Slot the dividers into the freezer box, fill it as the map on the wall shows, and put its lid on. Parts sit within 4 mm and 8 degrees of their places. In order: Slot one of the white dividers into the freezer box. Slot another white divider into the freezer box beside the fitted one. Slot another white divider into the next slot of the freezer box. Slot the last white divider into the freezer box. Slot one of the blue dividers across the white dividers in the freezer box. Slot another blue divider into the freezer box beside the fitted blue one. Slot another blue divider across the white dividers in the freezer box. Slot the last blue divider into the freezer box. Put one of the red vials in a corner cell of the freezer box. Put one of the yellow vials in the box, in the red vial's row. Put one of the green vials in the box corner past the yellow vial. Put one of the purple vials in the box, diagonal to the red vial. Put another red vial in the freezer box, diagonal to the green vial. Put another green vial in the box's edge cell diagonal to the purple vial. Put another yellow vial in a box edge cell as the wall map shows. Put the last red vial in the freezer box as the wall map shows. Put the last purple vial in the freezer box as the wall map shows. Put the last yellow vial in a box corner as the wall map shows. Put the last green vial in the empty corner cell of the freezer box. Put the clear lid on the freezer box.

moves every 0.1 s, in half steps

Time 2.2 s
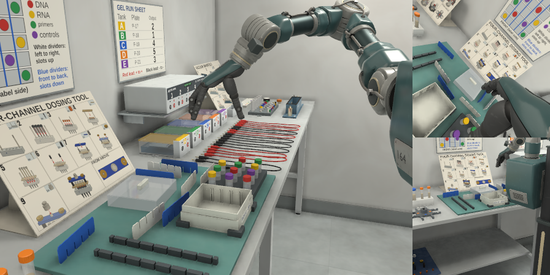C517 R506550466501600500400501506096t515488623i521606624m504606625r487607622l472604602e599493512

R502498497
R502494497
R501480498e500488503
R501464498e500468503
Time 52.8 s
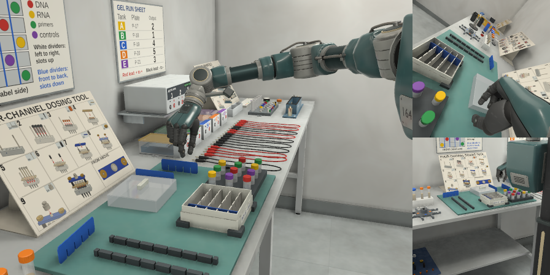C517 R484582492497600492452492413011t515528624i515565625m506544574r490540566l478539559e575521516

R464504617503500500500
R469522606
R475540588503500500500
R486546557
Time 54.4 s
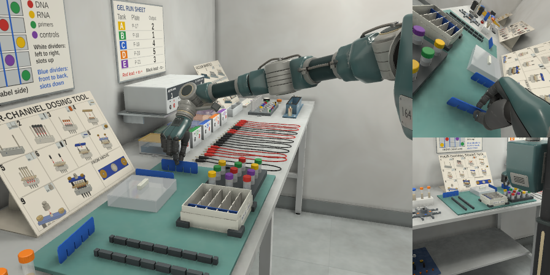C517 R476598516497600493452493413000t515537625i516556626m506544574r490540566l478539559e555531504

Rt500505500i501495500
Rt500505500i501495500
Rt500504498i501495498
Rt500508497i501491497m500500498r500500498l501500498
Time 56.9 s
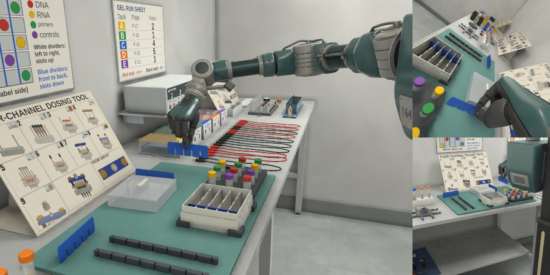C517 R485578494494600495452493413000t515541624i517553626m507545563r490542556l478542551e578520517

R544500379498500503500
R544500379499500504500e522488507
R546500380
R543498380499498504500
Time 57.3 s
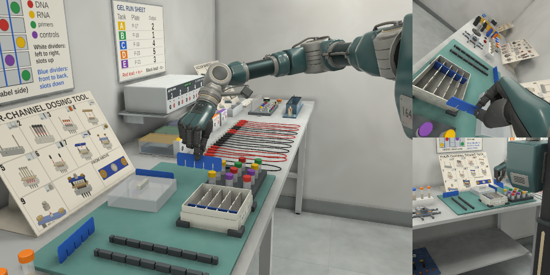C517 R495578467492600495452492413000t515541624i517553626m507545563r490542556l478542551e583518518

R544504383
R543508388
R537516403499500502500
R525524432
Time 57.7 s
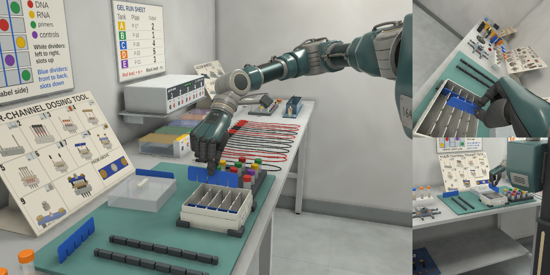C517 R503580445490599494453491412000t515541624i517553626m506545563r490542556l478542551e581519518

R517526460499500502500t503511496r500501499
R507516483
R505504494
hold
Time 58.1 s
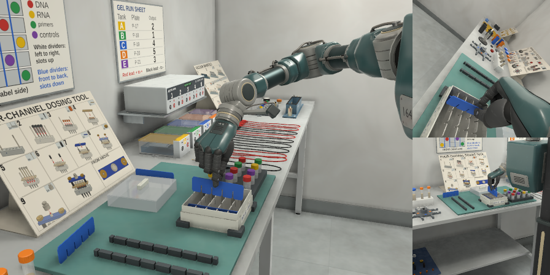C517 R505583440490599494453490412000t516541624i517553626m507545563r490543556l478542551e580521517

hold
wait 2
R498500499
R497502500
hold
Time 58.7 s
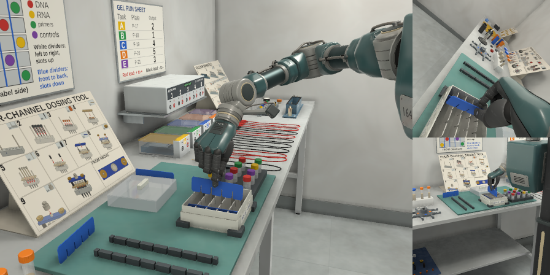C517 R505583440490599494453490412000t516541624i517553626m507545563r490543556l478542551e580521517

hold
hold
R504506498499500504500
R503512500498500506500
R503514500
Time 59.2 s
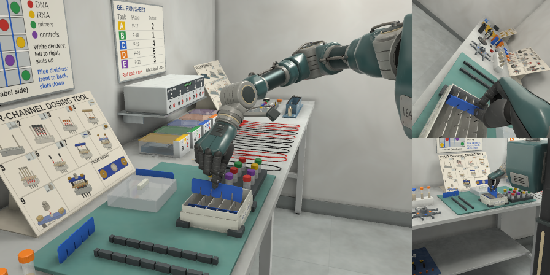C517 R505584440488599493453489413000t516541624i517553626m507545563r490543556l478542551e580521517

R501512498
R504514495
R504516495
R502518497
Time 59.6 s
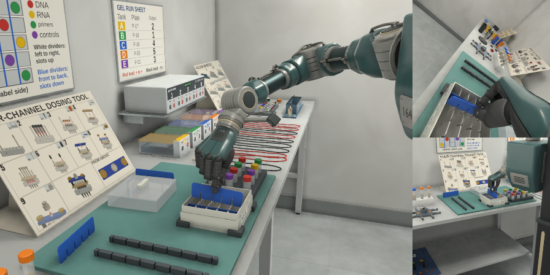C517 R505588440487599493453488413000t516541624i517553626m506545563r490543556l478542551e580522517

R501520498500500497500
R498526499497500490500e485502497
R497534500495500489500
R497532500498500493500
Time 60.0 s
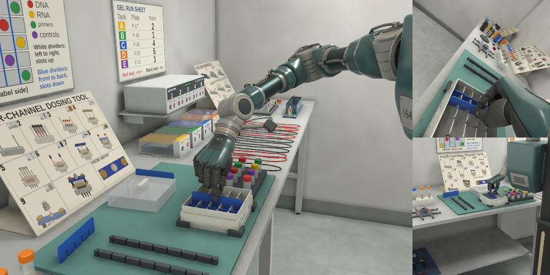C517 R505594440492599491453488413000t516541624i517553626m507545563r490543556l478542551e577523516

R501526498
R501514498
hold
hold
